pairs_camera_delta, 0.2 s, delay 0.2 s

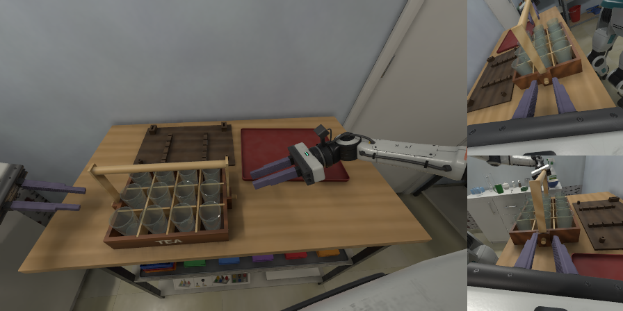R 65 68 528, -92 35 14, -7 -52 85, 34. L -409 113 482, 84 21 50, 8 86 -50, 34. Base. Head -17 46. Camera 521, 0 -70 -72

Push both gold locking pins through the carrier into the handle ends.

R: position x=+0 y=-1 z=-1 rotation rx=-0.1 ry=-0.1 rz=+0.1 | L: position x=+0 y=-1 z=-1 rotation rx=+0.0 ry=+0.2 rz=+0.0 | base forward=+0 left=+0 turn_left=+0.0 | head pan=+0.1 tilt=+0.0
